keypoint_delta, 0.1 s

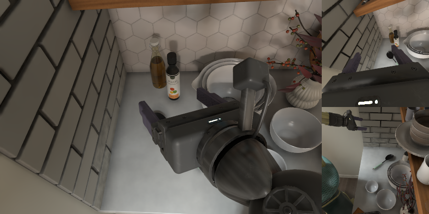R -1 278 204, -40 41 82, 91 19 36, 89. Camera 778, -7 81 58, 100 8 0

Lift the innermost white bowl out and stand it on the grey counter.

R510525537519513507499502494
